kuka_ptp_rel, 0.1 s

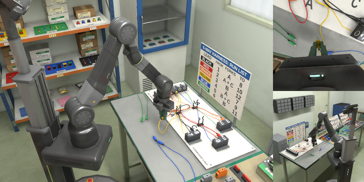R joints -42 44 98 0 38 161, 436 249 92, 0 0 -100, 88 -48 0, 13. Torso joints 503. Base. Camera 559 -887 1054, -19 80 -56, 98 21 -4

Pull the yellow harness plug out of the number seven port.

PTP_REL {A1 0.51, A2 0.11, A3 -0.12, A4 -0.01, A5 0.06, A6 -0.20}
GRIP(0.5)
